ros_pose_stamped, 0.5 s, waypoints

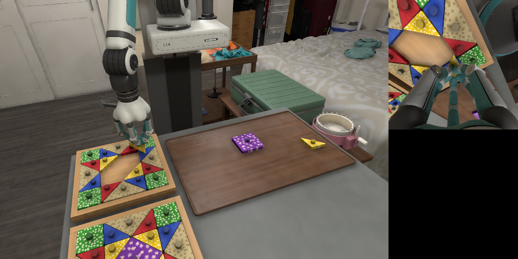R 501 -213 84, 0 1 -100, -9 100 1, 9, tips 0 -11 147, 14 -4 147, 8 12 147, -7 10 147, -10 -3 147. Base. Camera 1124 -172 537, -80 18 -58, 25 97 -4
pose: {position: {x: 0.5014, y: -0.2131, z: 0.0839}, orientation: {x: -0.045, y: 0.999, z: 0.006, w: 0.000}}
gripper: {position: 0.0087}
thumb: {thumb_x: 0.0000, thumb_y: -0.0107, thumb_z: 0.1468}
index: {index_x: 0.0137, index_y: -0.0043, index_z: 0.1471}
middle: {middle_x: 0.0079, middle_y: 0.0119, middle_z: 0.1472}
ring: {ring_x: -0.0067, ring_y: 0.0100, ring_z: 0.1466}
little: {little_x: -0.0100, little_y: -0.0030, little_z: 0.1471}
base: {forward: 0.0000, left: 0.0000, turn_left: 0.000}

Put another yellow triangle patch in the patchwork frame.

pose: {position: {x: 0.5061, y: -0.2432, z: 0.0759}, orientation: {x: -0.113, y: 0.994, z: 0.001, w: -0.002}}
gripper: {position: 0.0000}
thumb: {thumb_x: 0.0000, thumb_y: -0.0068, thumb_z: 0.1448}
index: {index_x: 0.0067, index_y: -0.0012, index_z: 0.1431}
middle: {middle_x: 0.0050, middle_y: 0.0048, middle_z: 0.1432}
ring: {ring_x: -0.0037, ring_y: 0.0050, ring_z: 0.1435}
little: {little_x: -0.0031, little_y: -0.0020, little_z: 0.1431}
base: {forward: -0.0004, left: -0.0004, turn_left: 0.000}
